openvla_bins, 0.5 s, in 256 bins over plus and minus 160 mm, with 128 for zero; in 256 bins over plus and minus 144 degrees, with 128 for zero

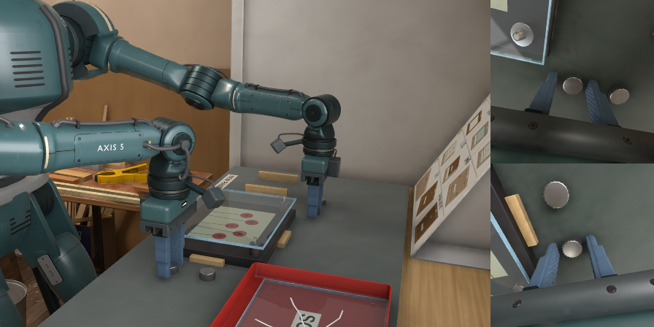R -122 162 871, -4 96 29, -31 26 -91, 38. L 146 94 1131, -3 96 29, 30 -27 91, 40. Base. Camera 431, 2 -96 -28

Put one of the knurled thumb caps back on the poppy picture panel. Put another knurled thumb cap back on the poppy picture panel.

128 128 127 128 128 128 1 128 128 128 128 128 128 1 128 128 128
